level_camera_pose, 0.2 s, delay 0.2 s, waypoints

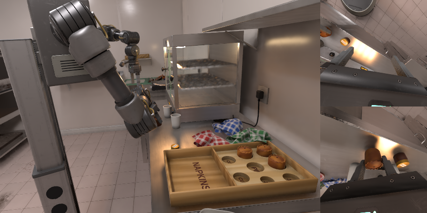R -46 410 1048, 38 87 32, -65 0 76, 48. L -179 231 1284, 0 100 0, -43 0 90, 110. Base. Camera 456, -2 30 95, 100 7 0
R489603512538587532435500576048 L455558571500600500457500590110 B500500500

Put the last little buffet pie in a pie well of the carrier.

R489588510538587533435500576047
